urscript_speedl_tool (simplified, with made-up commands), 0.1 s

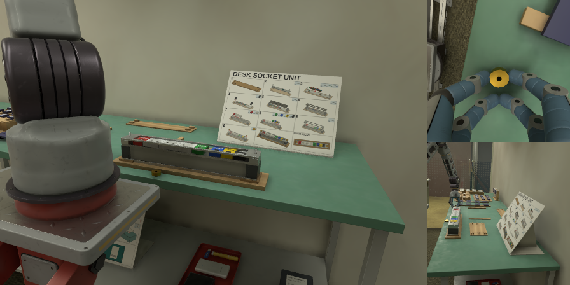R -508 306 847, 7 100 0, -6 0 100, 21, tips 18 -18 147, 18 20 146, -18 7 146, -18 -7 146. Base. Camera 322, 1 30 95, 100 -4 0

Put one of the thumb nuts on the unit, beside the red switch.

speedl(in_tool([0.000, 0.000, 0.000, 0.00, 0.00, 0.00]), a=5)
rq_move(249)
set_thumb([0.000, 0.045, -0.020])
set_index([0.000, -0.059, -0.032])
set_middle([0.000, -0.056, -0.035])
set_ring([0.000, 0.056, -0.035])
set_base([0.000, 0.000, 0.00])
